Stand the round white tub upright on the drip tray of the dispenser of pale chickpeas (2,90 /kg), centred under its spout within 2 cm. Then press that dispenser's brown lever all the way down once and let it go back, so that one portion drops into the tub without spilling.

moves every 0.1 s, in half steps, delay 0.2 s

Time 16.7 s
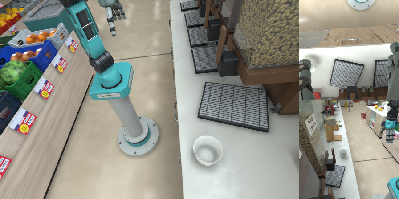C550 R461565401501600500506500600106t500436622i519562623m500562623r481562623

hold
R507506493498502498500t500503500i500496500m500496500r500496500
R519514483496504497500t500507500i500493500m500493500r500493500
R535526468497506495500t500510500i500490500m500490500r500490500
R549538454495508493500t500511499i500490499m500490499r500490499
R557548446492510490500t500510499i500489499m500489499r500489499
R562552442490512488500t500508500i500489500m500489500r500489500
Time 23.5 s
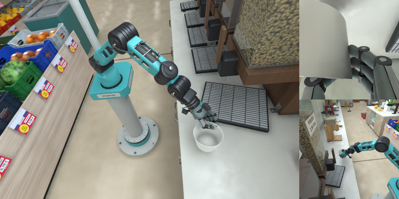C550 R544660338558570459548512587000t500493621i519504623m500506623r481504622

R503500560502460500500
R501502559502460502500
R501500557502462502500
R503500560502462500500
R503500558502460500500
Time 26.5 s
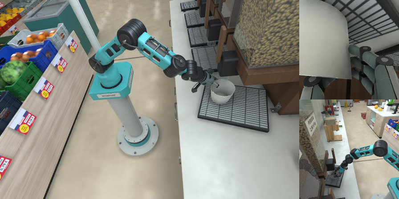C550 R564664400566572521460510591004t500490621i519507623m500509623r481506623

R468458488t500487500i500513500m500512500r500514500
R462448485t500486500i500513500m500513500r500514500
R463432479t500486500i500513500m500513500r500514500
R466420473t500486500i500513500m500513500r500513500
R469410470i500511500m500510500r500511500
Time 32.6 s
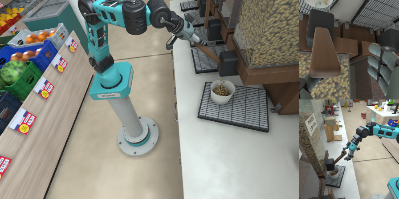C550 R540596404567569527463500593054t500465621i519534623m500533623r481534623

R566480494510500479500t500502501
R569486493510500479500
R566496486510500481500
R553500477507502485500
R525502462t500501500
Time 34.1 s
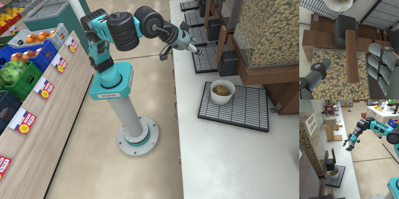C550 R526592381567570526463500593053t500466622i519534623m500533623r481534623

hold
hold
hold
hold
hold
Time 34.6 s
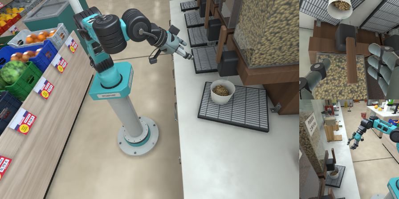C550 R522593379566571526463500593053t500465622i519534623m500533623r481534623

hold
hold
hold
hold
hold
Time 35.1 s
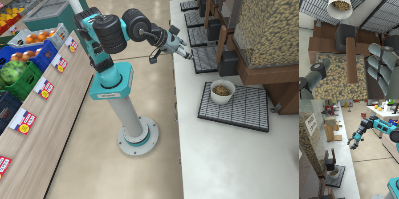C550 R522593379566571526463500593053t500465622i519534623m500533623r481534623

hold
hold
hold
hold
hold
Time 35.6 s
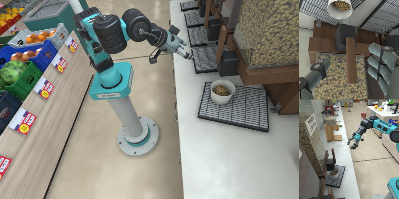C550 R522593379566571526463500593053t500465622i519534623m500533623r481534623

done
